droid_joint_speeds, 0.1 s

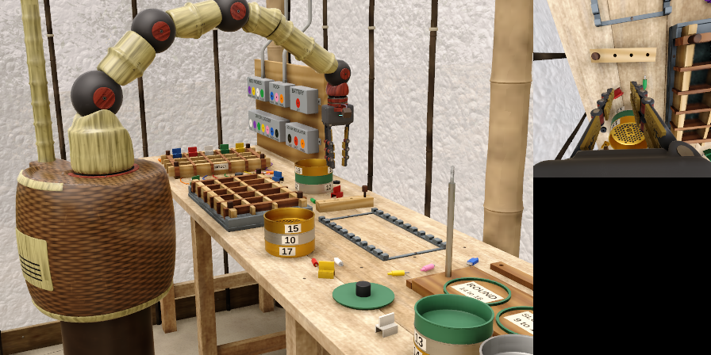R joints 14 46 22 55 1 56 -76, 769 -184 139, 0 1 -100, -88 47 0, 34. Torso joints 302. Base. Camera -814 -1468 605, 68 69 -25, 71 -71 -3

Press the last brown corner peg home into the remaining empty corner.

[0.30, 0.49, -0.27, -0.50, 0.00, 0.30, -0.24, 0.75, 0.000, 0.000, 0.000, 0.00]
